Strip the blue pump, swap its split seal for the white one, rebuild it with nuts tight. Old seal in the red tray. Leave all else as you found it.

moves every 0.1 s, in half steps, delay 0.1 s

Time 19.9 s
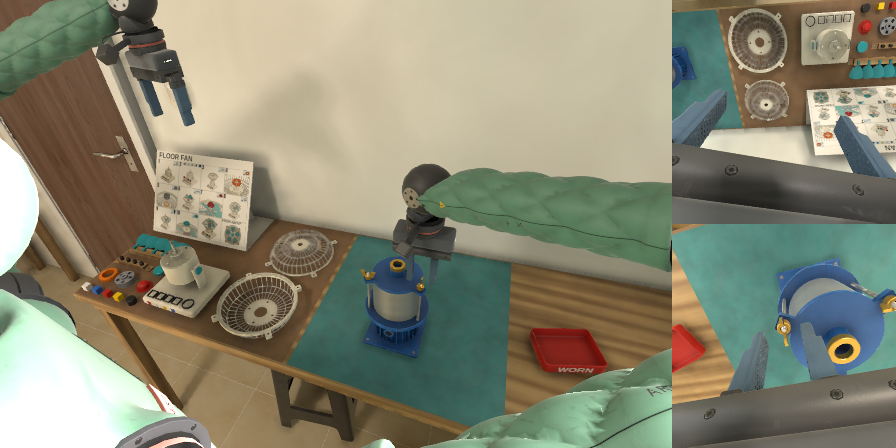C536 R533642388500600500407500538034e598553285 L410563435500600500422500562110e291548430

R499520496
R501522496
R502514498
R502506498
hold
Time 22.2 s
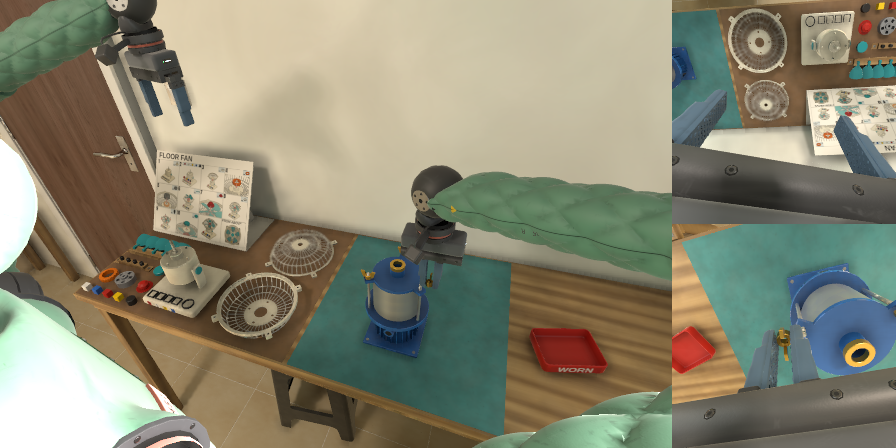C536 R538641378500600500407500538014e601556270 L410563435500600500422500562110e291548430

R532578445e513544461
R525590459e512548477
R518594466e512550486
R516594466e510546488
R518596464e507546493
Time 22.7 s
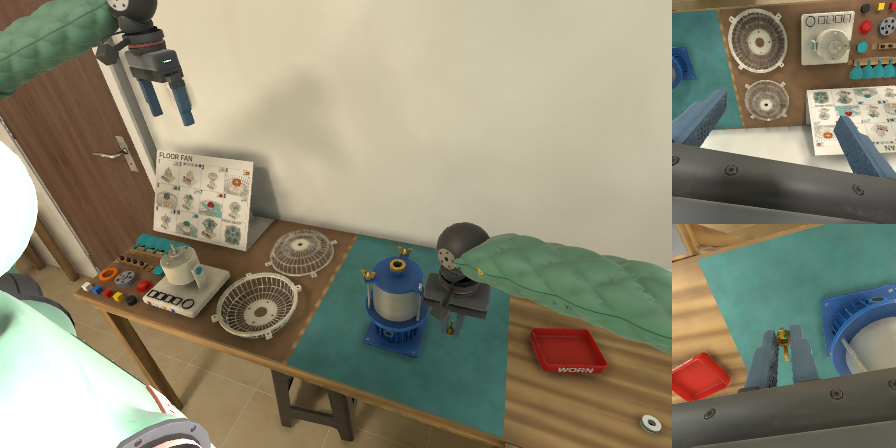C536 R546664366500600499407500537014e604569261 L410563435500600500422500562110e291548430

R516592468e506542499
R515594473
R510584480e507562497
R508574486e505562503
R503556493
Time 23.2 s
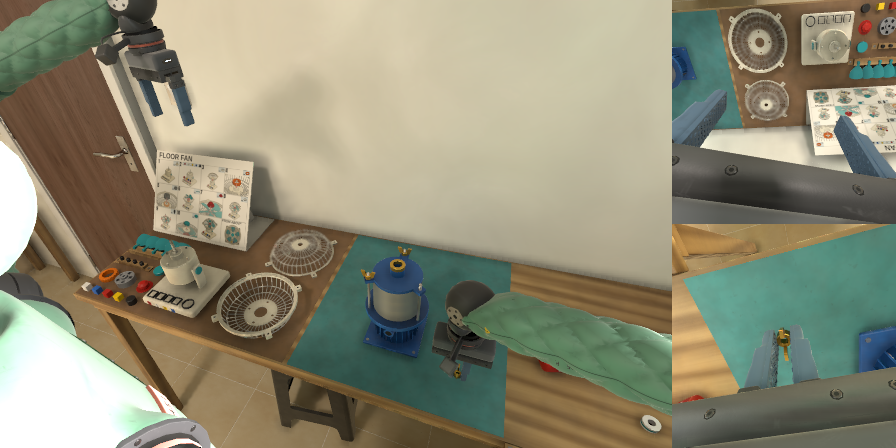C536 R549690359500600499407500538014e605583259 L410563435500600500422500562110e291548430

R500538498
R498520498
R500510498
hold
R500500498
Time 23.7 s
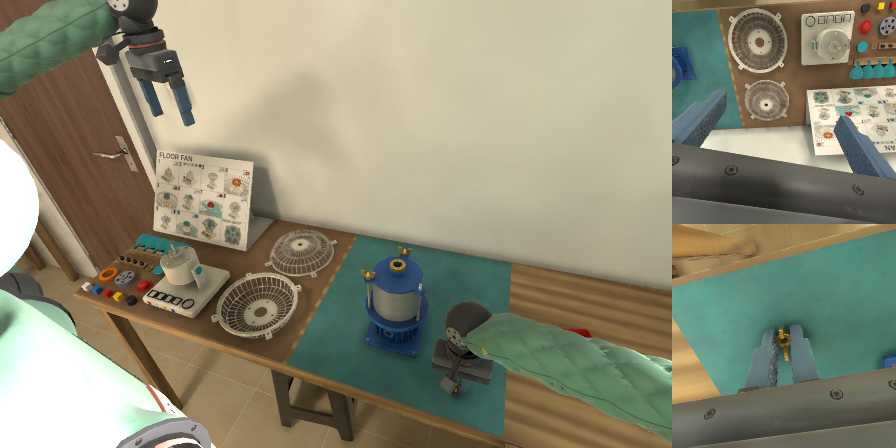C536 R550698359500600500407500537014e605586261 L410563435500600500422500562110e291548430

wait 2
R500498498500500500514
R500496498
hold
R500494498
R500486498
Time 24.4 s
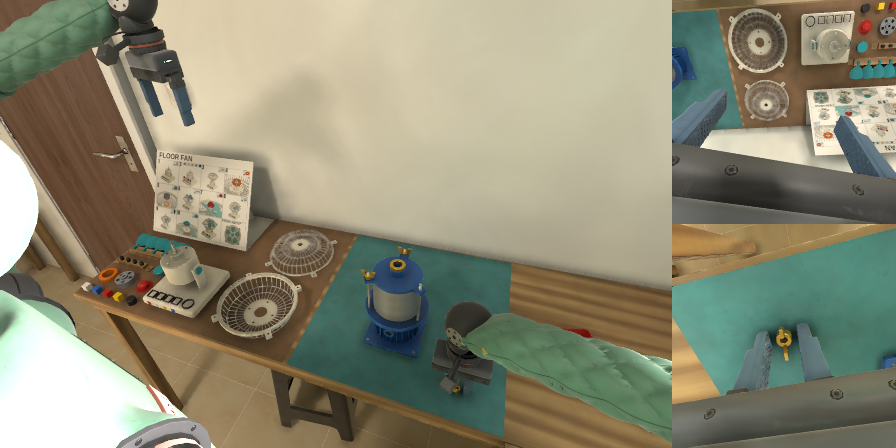C536 R550698359500600500407500537028e605586261 L410563435500600500422500562110e291548430

R500472498
R498450500
R493428503500500500472e499470496
R488410510e498462502
R481400518e499460506
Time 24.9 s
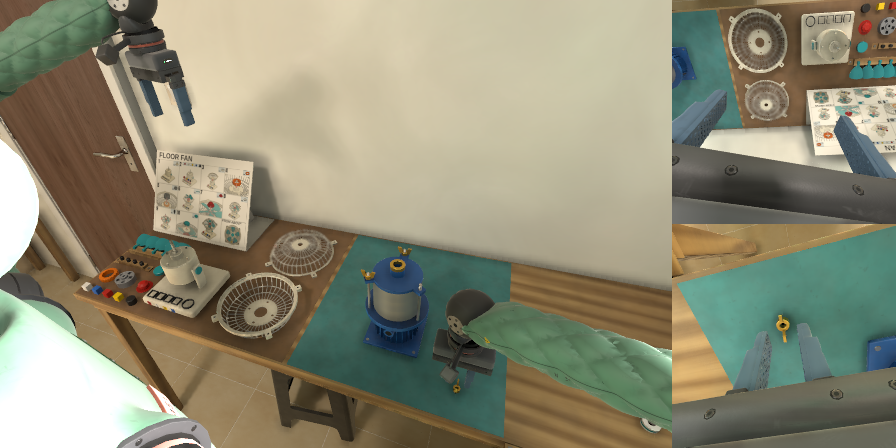C536 R549685359500600500407500538017e605579258 L410563435500600500422500562110e291548430

R476398523e497458519
R473398528e495456529
R473396530e495454529
R471400528e494454532
R466402533e491456547
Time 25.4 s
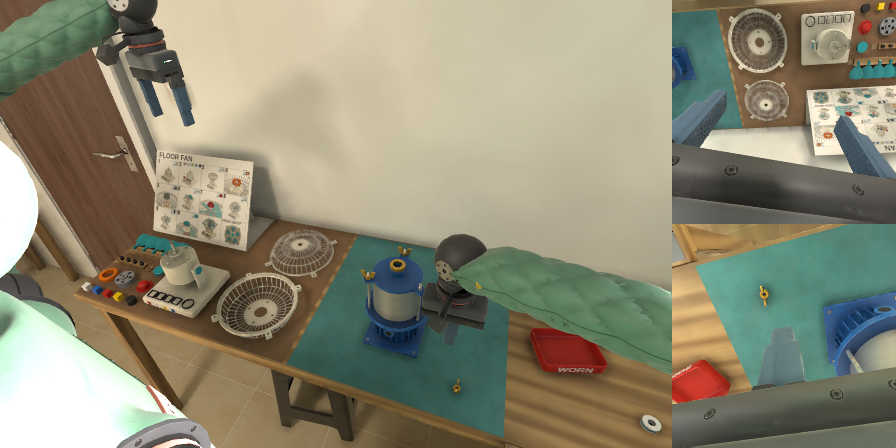C536 R542657367500600500407500538000e603567263 L410563435500600500422500562110e291548430

R457412543e491456559
R446432557e485458584
R438454569e481464603
R433480574e477478614
R429492577e472486619
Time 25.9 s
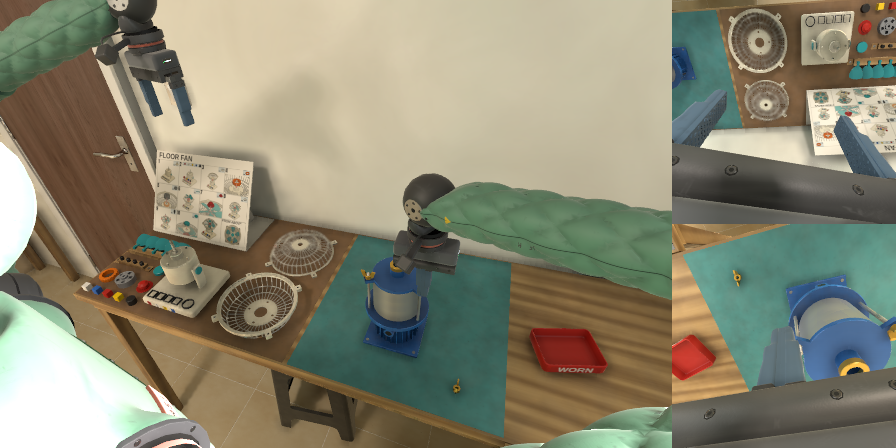C536 R528639382500600499407501538000e599556285 L410563435500600500422500562110e291548430

R430498572e469490614
R435498567502500502500e467494602
R447496555e469496583
R459498540
R474500525
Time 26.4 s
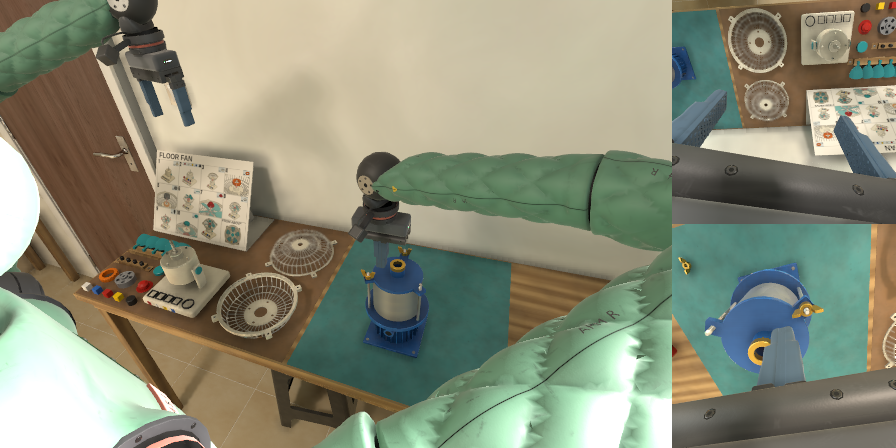C536 R511639401500600500407500538000e590553309 L410563435500600500422500562110e291548430

R486502513
hold
R500498498
hold
hold
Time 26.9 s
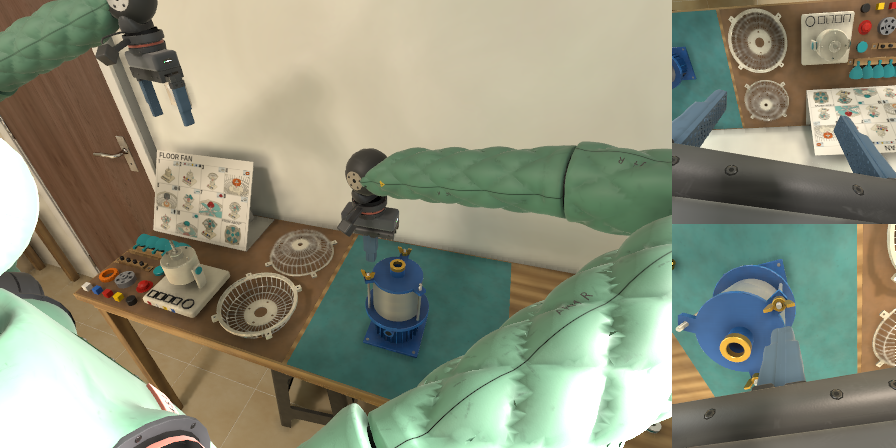C536 R508640404500600500407500538000e589553312 L410563435500600500422500562110e291548430

R500506498
R500516498
R502524498
R497524496
R481514496
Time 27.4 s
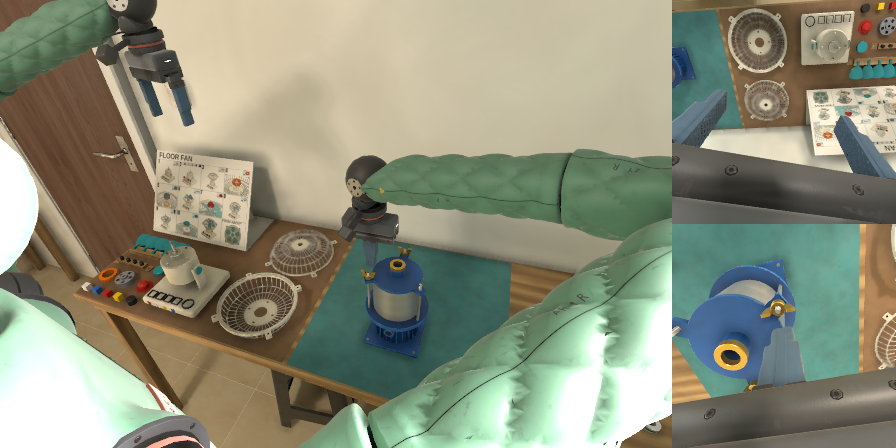C536 R508645404500600500407500538000e590556314 L410563435500600500422500562110e291548430

R464502493
R461498479e488494523
R471498465
R489496455
R507496454
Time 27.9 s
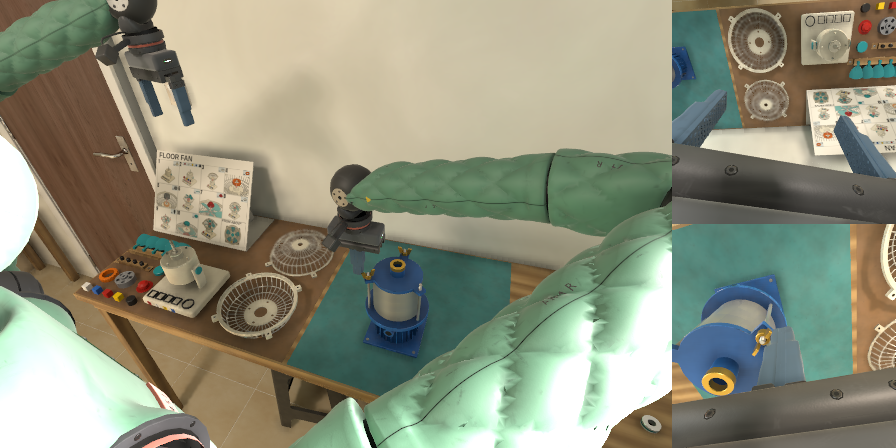C536 R500645398500600500407500537000e589554315 L410563435500600500422500562110e291548430

R525496463
R538498472
R544498494
R541498513e504506491
R530498529e496504511
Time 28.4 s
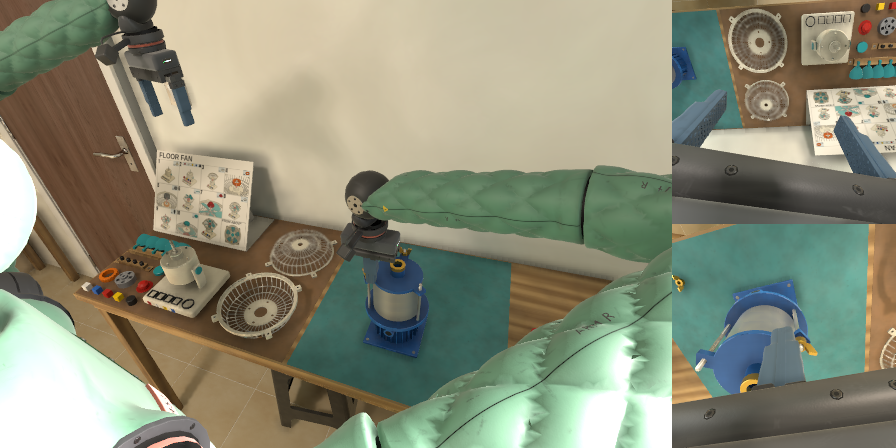C536 R510645394500600500407500538000e593556306 L410563435500600500422500562110e291548430

R514496540e489502529
R496496542e482502544
R478496535
R465496519
R458496504
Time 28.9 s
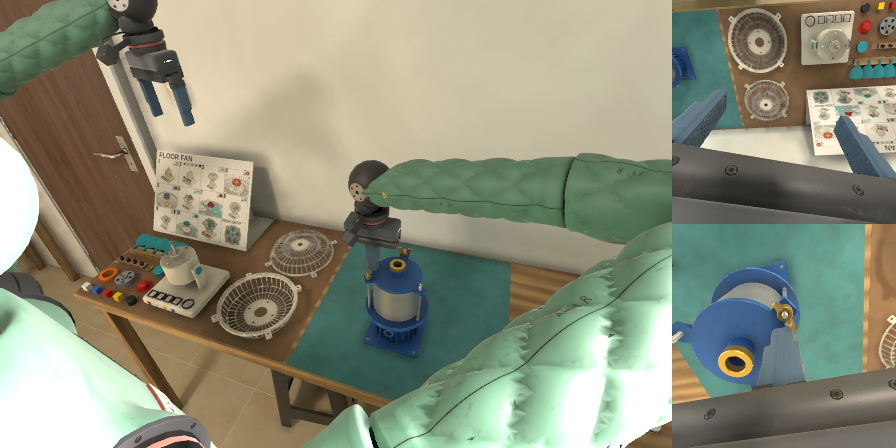C536 R507645404500600500407500538000e589555314 L410563435500600500422500562110e291548430

R459498485
R467498468
R486498456
R501498453
R521498459e514502469
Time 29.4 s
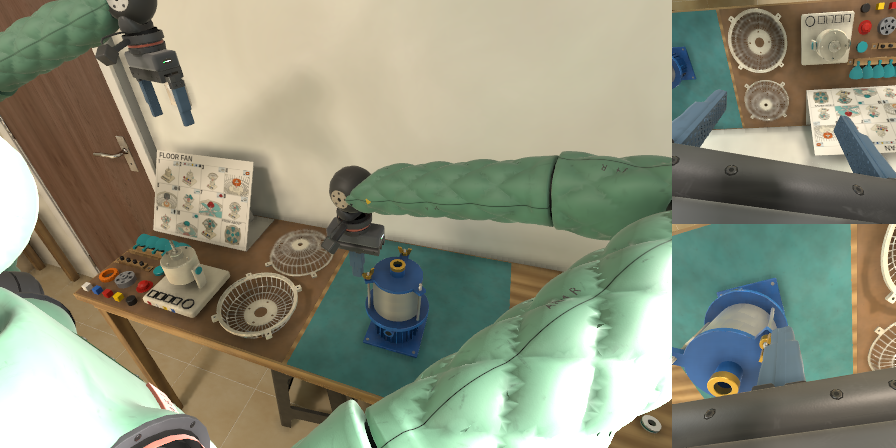C536 R501645397500600500407500538000e590555313 L410563435500600500422500562110e291548430

R535498471
R543496490
R542496508
R533498524
R519498537
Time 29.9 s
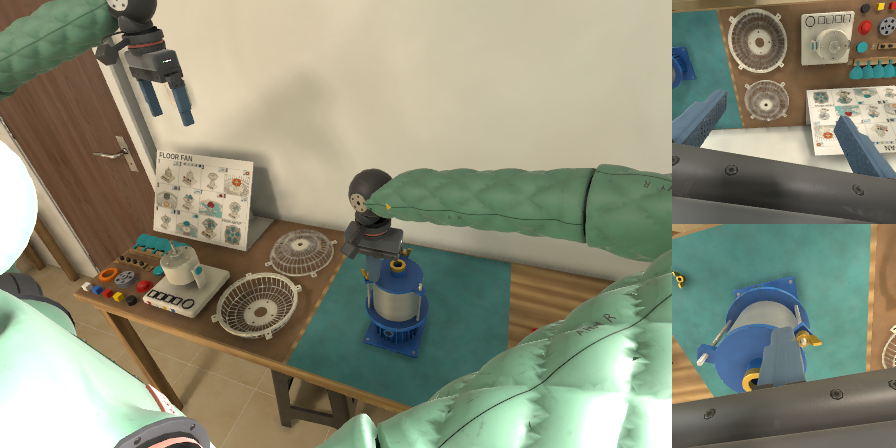C536 R510645396500600500407500537000e593556306 L410563435500600500422500562110e291548430

R500496543
R481496538e479498549
R466498523e478494547
R459498508
R459496487
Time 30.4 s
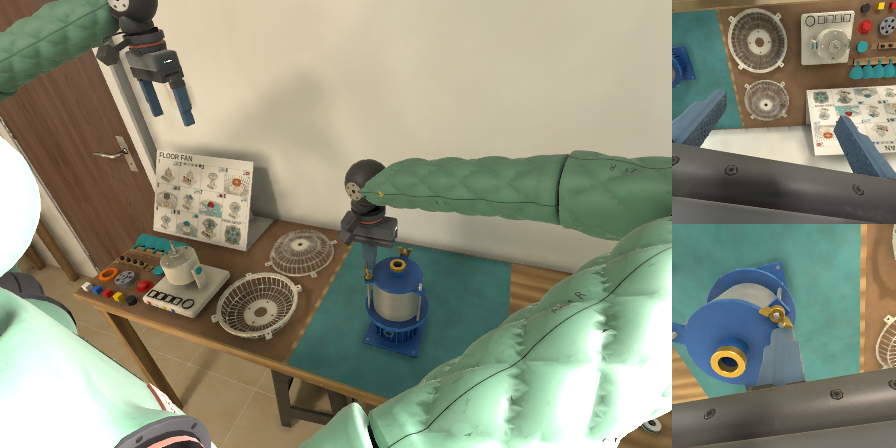C536 R505645404500600500407500538000e588555316 L410563435500600500422500562110e291548430

R466496472
R482498459
R497498454
R516498456
R532498467e516506466
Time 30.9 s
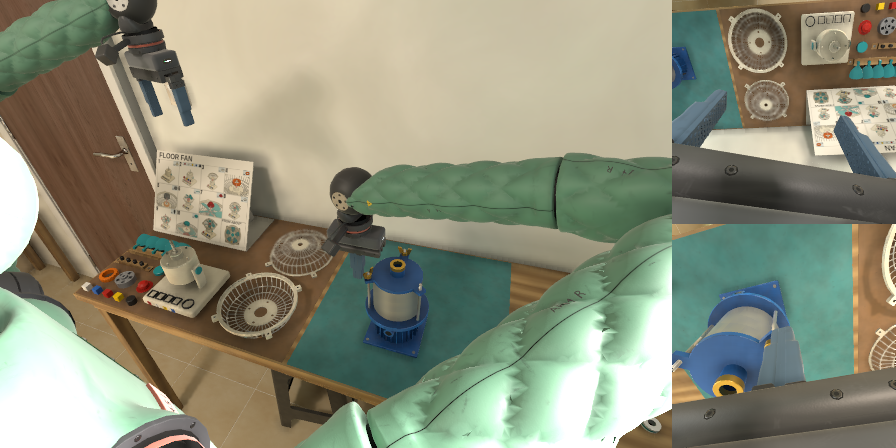C536 R502645395500600500407500537000e590555311 L410563435500600500422500562110e291548430

R542498484e513504471
R543496502
R537496522
R523498536
R504498542
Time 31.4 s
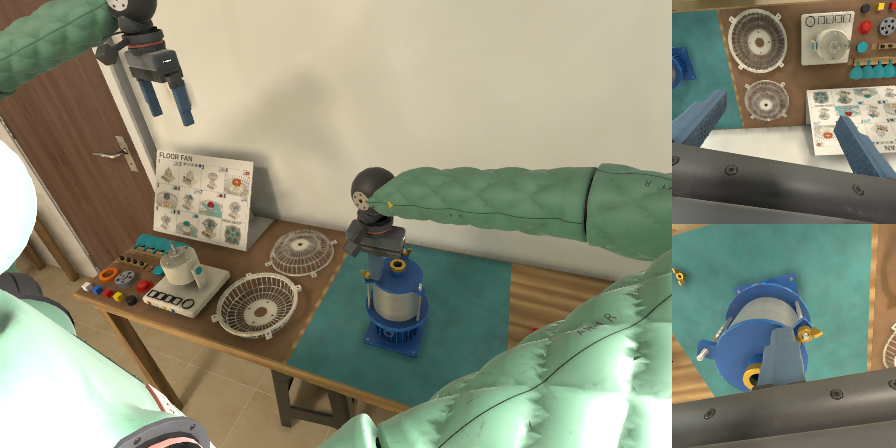C536 R511645398500600500407500537000e592556307 L410563435500600500422500562110e291548430

R487496537
R470496526e478498547
R460498514e478496545
R458496494
R463496475
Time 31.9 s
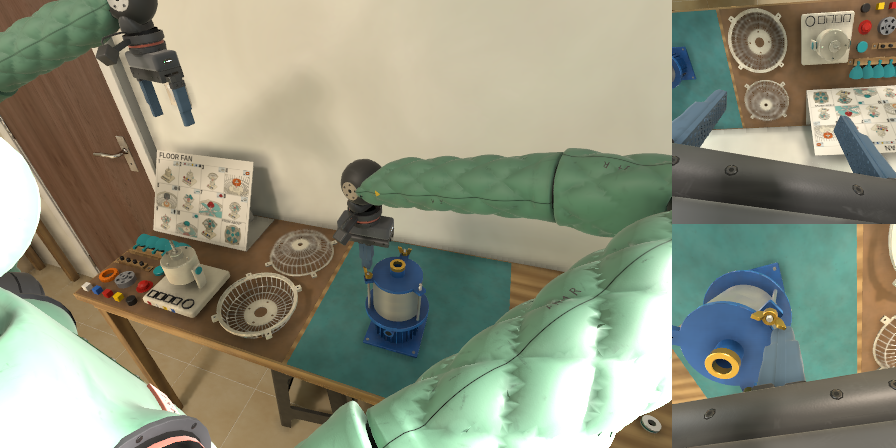C536 R503645404500600500407500538000e588554316 L410563435500600500422500562110e291548430

R476496460
R493498454
R503498465
R508496478
R504490489
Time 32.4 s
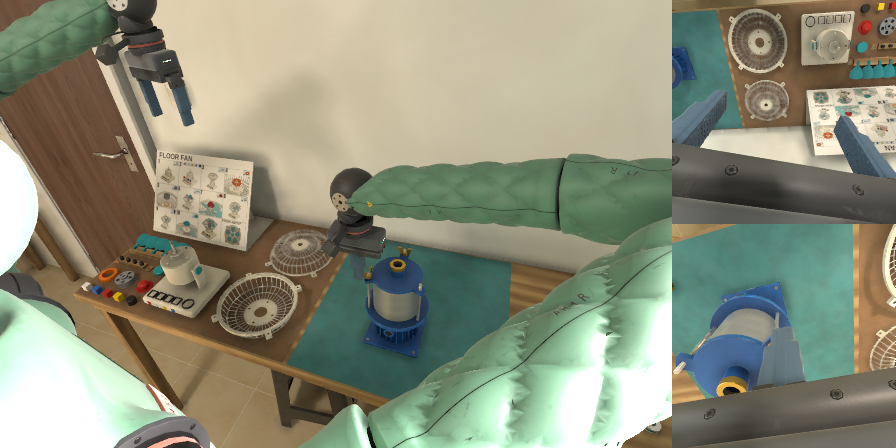C536 R501644395500600500407500537000e590554312 L410563435500600500422500562110e291548430

R501484496
R504478501e496490503
R511476506500500500534
R518484511
R523496514
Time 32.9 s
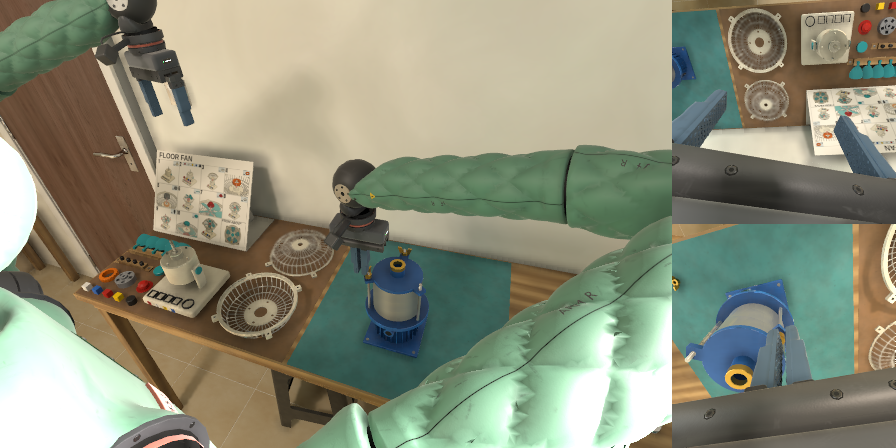C536 R503640397500600500407500538027e590552311 L410563435500600500422500562110e291548430

R518504511
R509508504
R502512500
R500516498
R499520496
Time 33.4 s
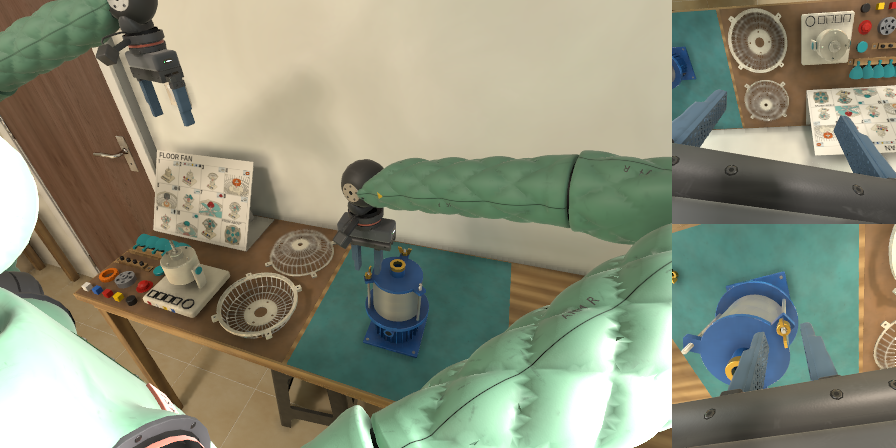C536 R506643399500600500407500538034e590554311 L410563435500600500422500562110e291548430

R501522496
R502514498
R502506498
hold
hold
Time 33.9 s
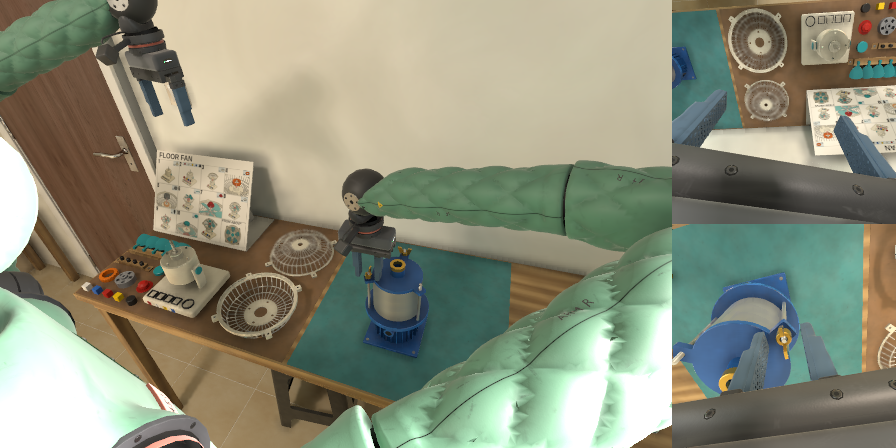C536 R506647399500600500407500538034e591557312 L410563435500600500422500562110e291548430

R500496498500500500472
hold
hold
R499498496
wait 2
R499488496e497496505
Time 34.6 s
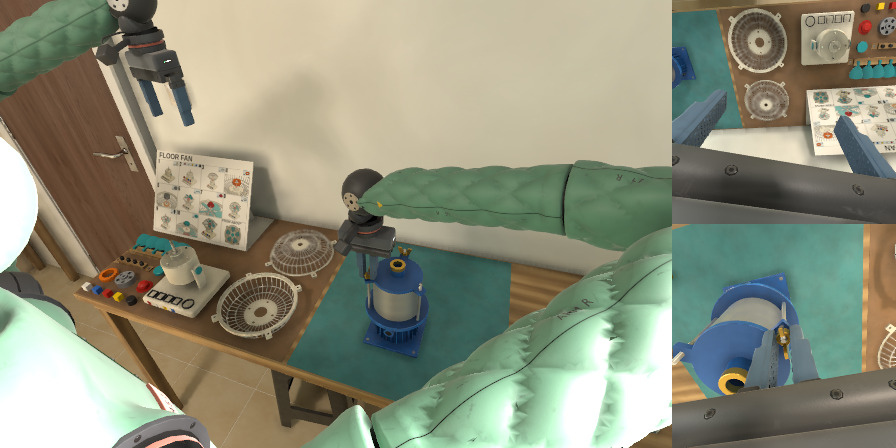C536 R506647399500600500407500538014e591557312 L410563435500600500422500562110e291548430

R499476496e494488503
R501462496
R505454493
R517464483
R533484469
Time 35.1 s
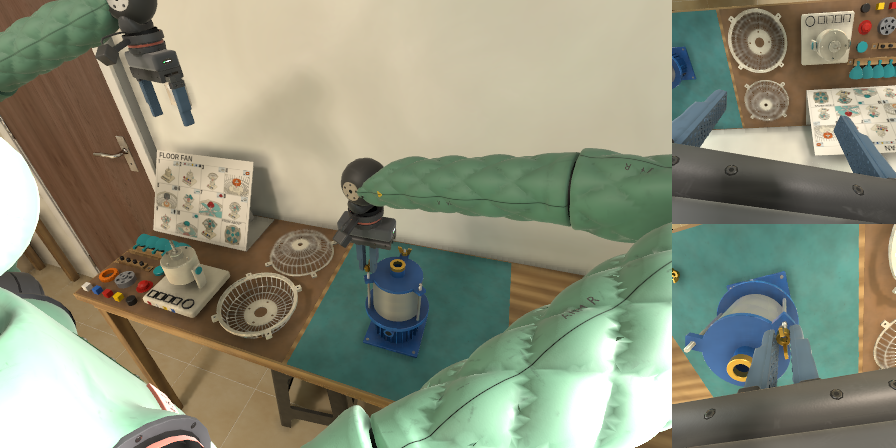C536 R507639398500600500407500538014e591552308 L410563435500600500422500562110e291548430

R553494455e524510443
R569496444e526508424
R577498434e529514409
R578500430e528522403
R576508430e524528404
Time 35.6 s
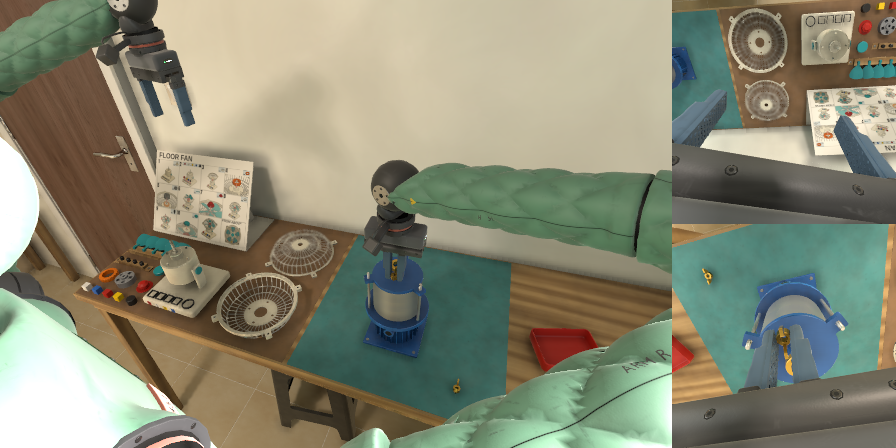C536 R523638384500600500407500538014e599555283 L410563435500600500422500562110e291548430

R577518434e521534406
R574536439e516540415
R567554445e513542428
R558568450e510546443
R551576456e509544451
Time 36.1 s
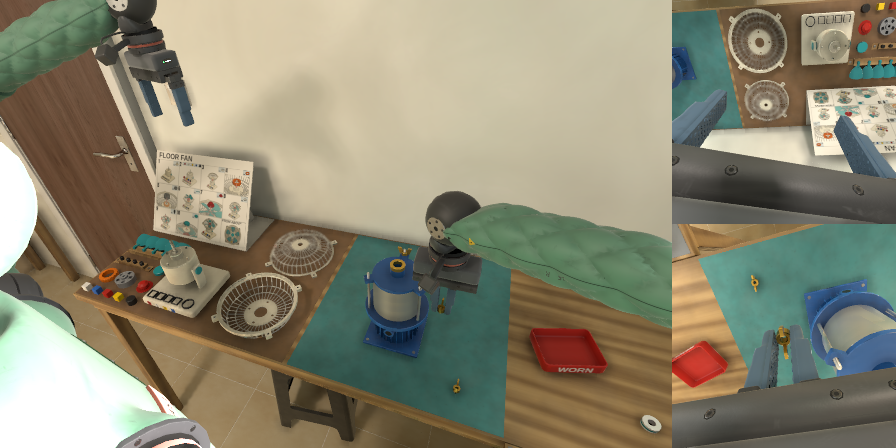C536 R543649368500600500407500537014e603566259 L410563435500600500422500562110e291548430

R547580458e505544462
R547582458e503542465
R545580461e503538465
R545582459
R542582462
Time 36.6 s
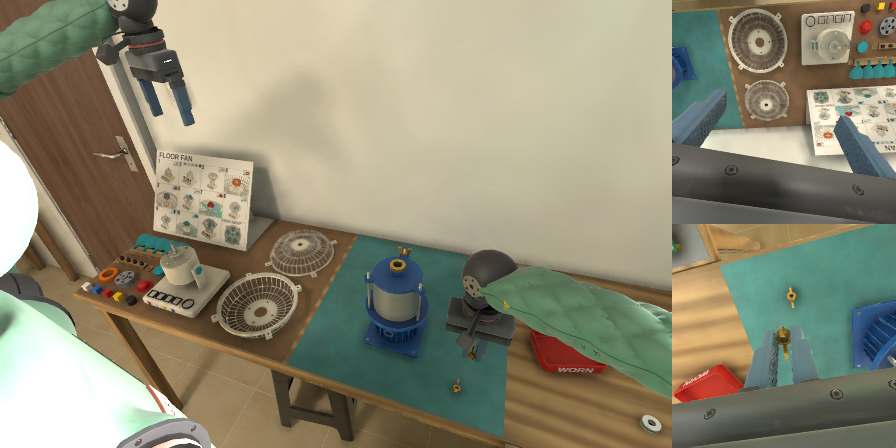C536 R556672357500600500407500538014e604577246 L410563435500600500422500562110e291548430

R538582466
R526576477
R514568487
R507552495e503534514
R502538498e502534512
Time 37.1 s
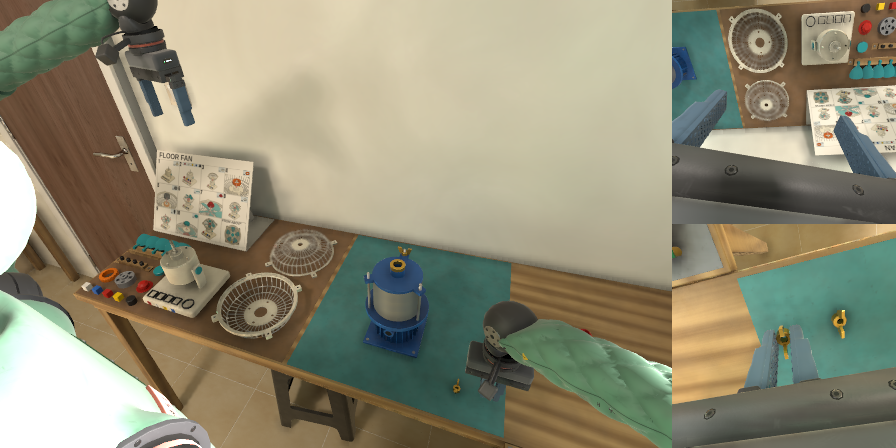C536 R564693350500600500407500537014e604587243 L411563435500600500422500562110e291548430

R498520498e502518512
R498510498
hold
hold
hold
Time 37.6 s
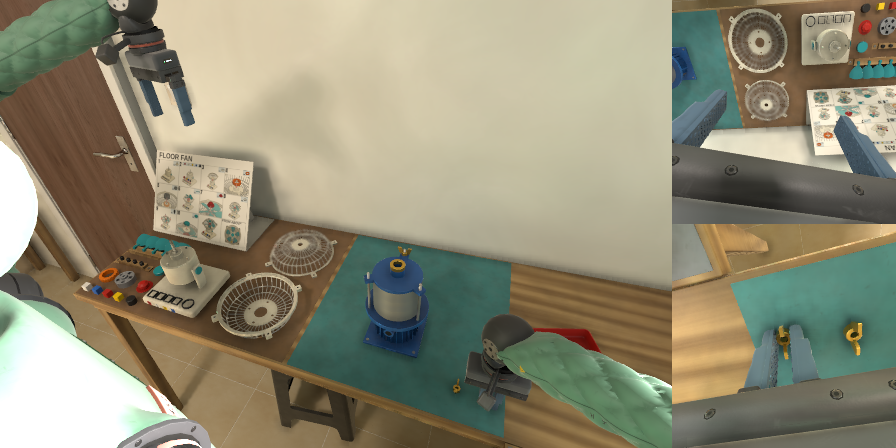C536 R564698350500600500407500538014e604589243 L410563435500600500422500562110e291548430

hold
R500498498500500500514
hold
R500496498
R500494498
R500484498
R498470500
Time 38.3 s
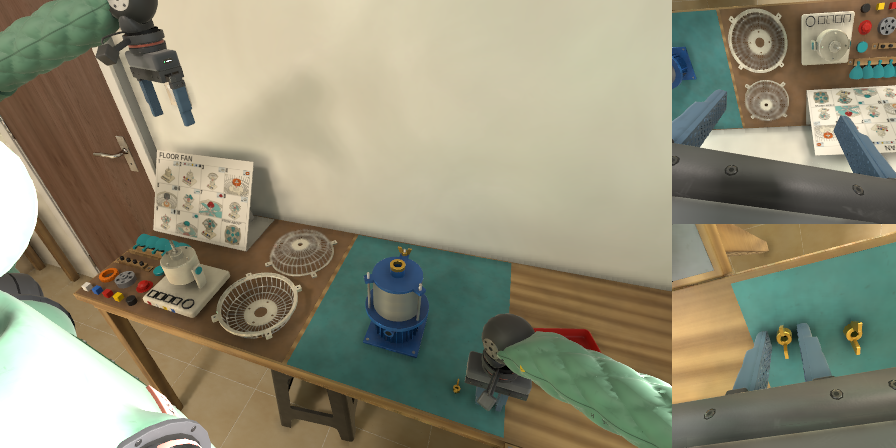C536 R564697350500600500407500538028e604589242 L410563435500600500422500562110e291548430

R496446503
R495422505500500500472
R492406512e499470504
R488394523e501462514
R485394529e501460526
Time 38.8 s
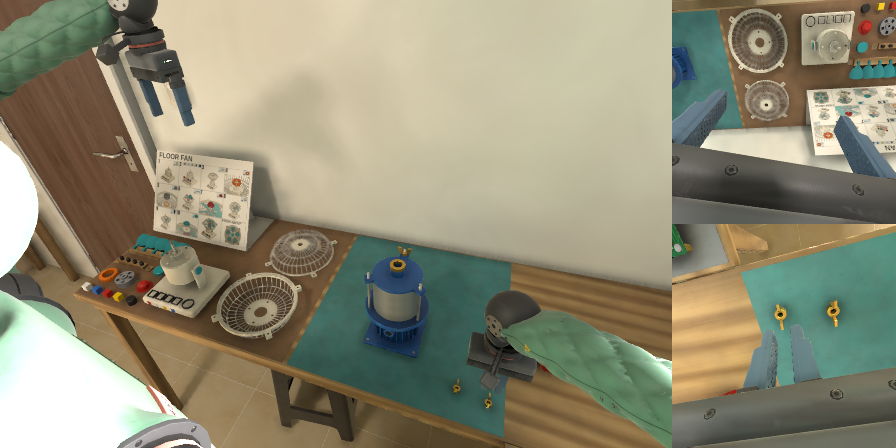C536 R563678353500600500407500538000e604582240 L410563435500600500422500562110e291548430

R484392534e502460530
R482396532e500464535
R480396536e501462538
R476406547e501458557
R469420563e499458582
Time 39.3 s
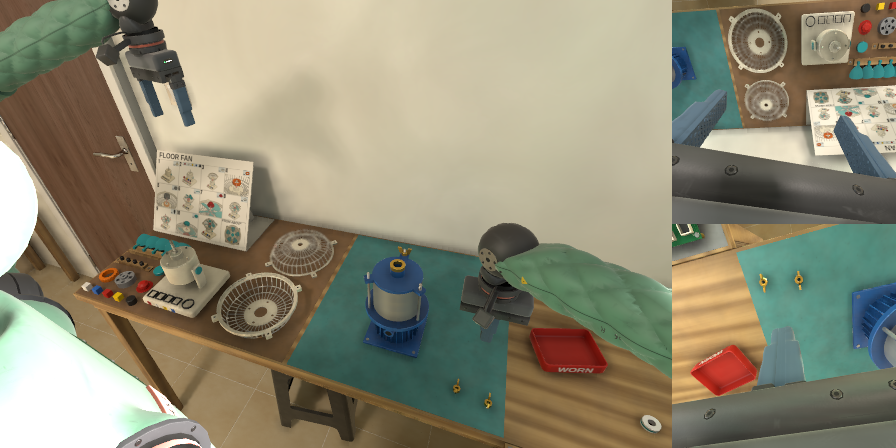C536 R558649363500600500407500538000e604571249 L410563435500600500422500562110e291548430

R461444583e498464606
R457470594e494470619
R454488598e491478622
R453496596e485486623
R451498597502500500500e477488626
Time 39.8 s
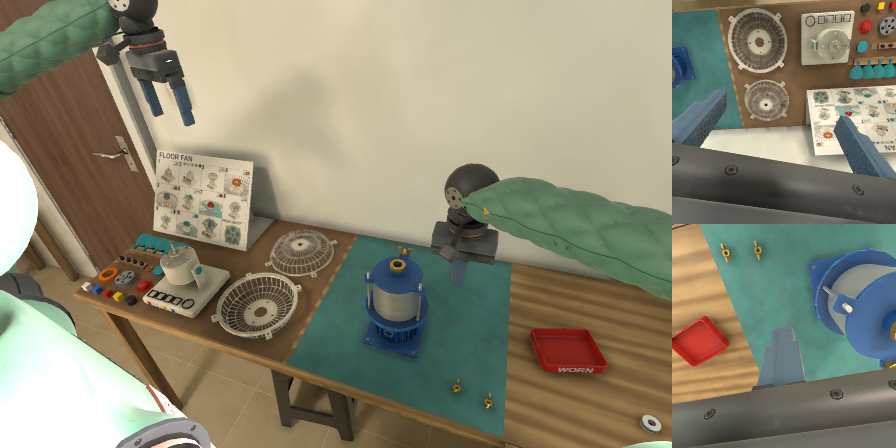C536 R547639388500600499407500538000e601562279 L410563435500600500422500562110e291548430

R453498596e474492619
R455498594e471498613
R458498589e468502608
R464496576
R474496556
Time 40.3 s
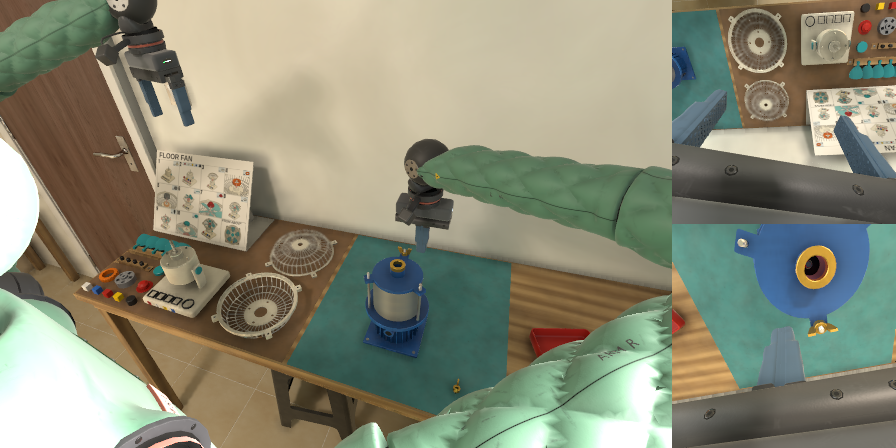C536 R535640414500600499407500538000e593560307 L410563435500600500422500562110e291548430

R482498536
R490498520
hold
R500496500
hold
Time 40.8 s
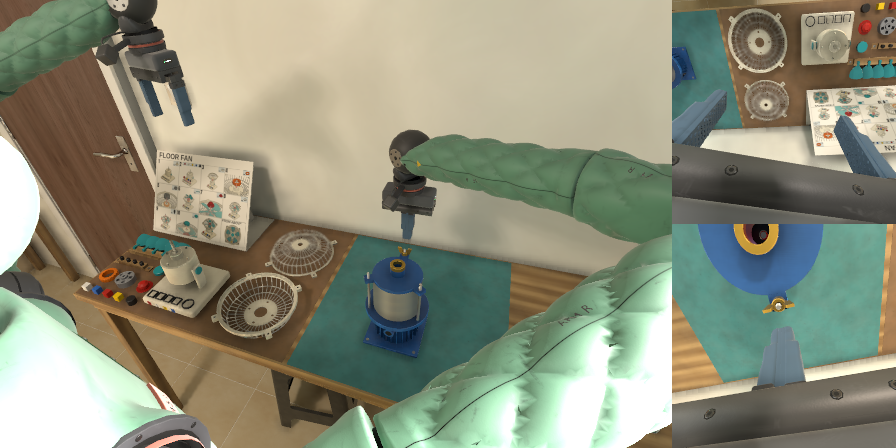C536 R531640422500600500407500538000e591560313 L410563435500600500422500562110e291548430

hold
hold
hold
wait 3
R501506496
R501516496
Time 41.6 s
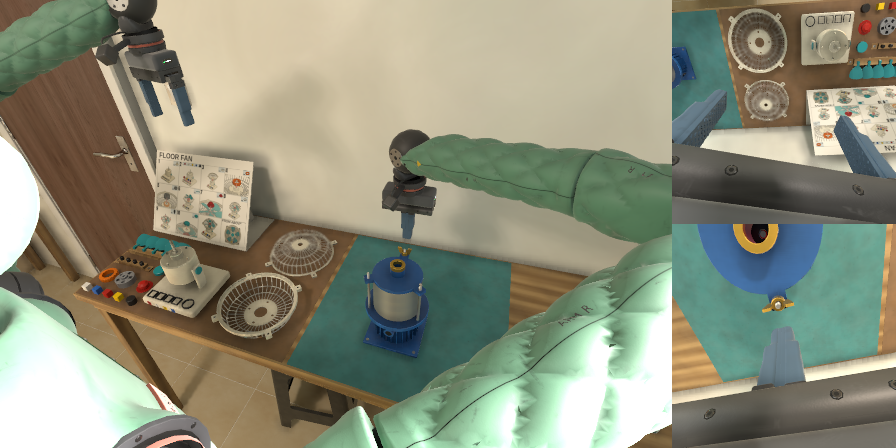C536 R531640422500600500407500538000e591561313 L410563435500600500422500562110e291548430

R502524498
R498524498
R481516496e492508522
R464504491
R463496478
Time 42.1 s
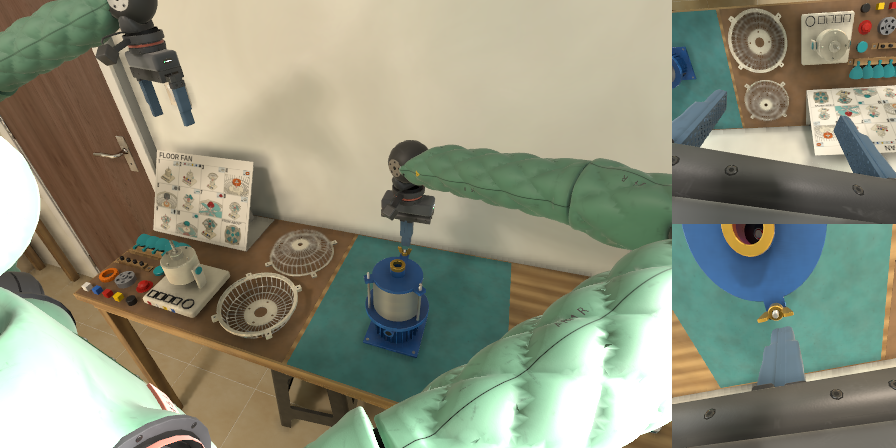C536 R528645422500600500407500538000e591562315 L410563435500600500422500562110e291548430

R471496465
R489496455
R507496454
R525498463
R538498474e510504476
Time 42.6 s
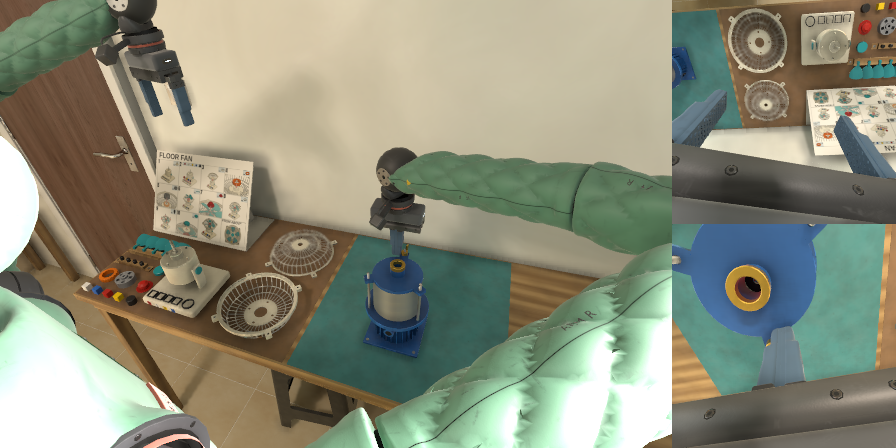C536 R525645413500600500407500538000e594562308 L410563435500600500422500562110e291548430

R546498493
R541496513
R530496529
R516498540
R496498542
